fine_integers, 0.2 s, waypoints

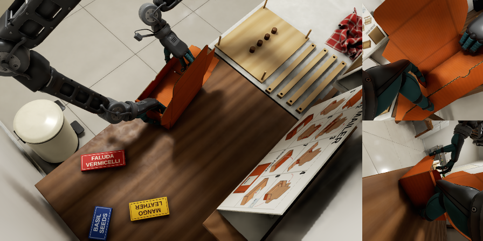R 137 -197 20, 49 30 -82, -44 89 6, 3, tips 14 39 122, 21 57 124, 5 58 125, -12 58 122. L -7 -25 65, 14 7 -99, -91 -39 -16, 76, tips 16 -2 126, 20 -73 125, 4 -113 121, -12 -82 121. Base. Camera 580 -443 1079, -34 27 -90, 53 84 5
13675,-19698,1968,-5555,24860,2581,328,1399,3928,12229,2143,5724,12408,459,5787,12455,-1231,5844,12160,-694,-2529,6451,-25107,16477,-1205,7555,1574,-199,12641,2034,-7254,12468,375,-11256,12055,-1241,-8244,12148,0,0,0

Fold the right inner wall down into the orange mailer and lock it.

13930,-19799,2478,-5687,24928,2972,0,2024,7245,10294,1986,3791,11519,449,4490,11957,-1161,5248,11955,-870,-2329,5270,-25568,16803,-738,6102,1526,-1067,12727,2037,-7247,12471,423,-8794,12514,-1244,-8224,12147,-2,2,0
